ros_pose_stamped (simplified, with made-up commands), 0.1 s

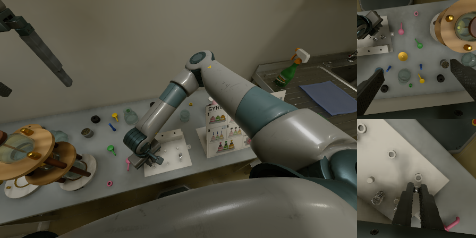R 337 67 842, 0 0 -100, -53 85 -1, 13. L 455 261 1280, 0 0 -100, 0 100 0, 128. Base. Head -15 55. Camera 126 -16 1489, 55 -15 -82, -26 -97 0
right_pose: {position: {x: 0.3368, y: 0.0671, z: 0.8423}, orientation: {x: -0.273, y: 0.962, z: -0.002, w: 0.002}}
right_gripper: {position: 0.0126}
left_pose: {position: {x: 0.4549, y: 0.2607, z: 1.2798}, orientation: {x: 0.001, y: -1.000, z: 0.001, w: 0.001}}
left_gripper: {position: 0.1280}
base: {forward: 0.0000, left: 0.0000, turn_left: 0.000}
head: {pan: -0.263, tilt: 0.961}

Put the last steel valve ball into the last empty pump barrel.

right_pose: {position: {x: 0.3574, y: 0.0259, z: 0.8816}, orientation: {x: -0.265, y: 0.964, z: -0.003, w: 0.001}}
right_gripper: {position: 0.0096}
left_pose: {position: {x: 0.4544, y: 0.2604, z: 1.2800}, orientation: {x: 0.001, y: -1.000, z: 0.000, w: 0.001}}
base: {forward: -0.0001, left: 0.0001, turn_left: 0.000}
head: {pan: -0.264, tilt: 0.961}
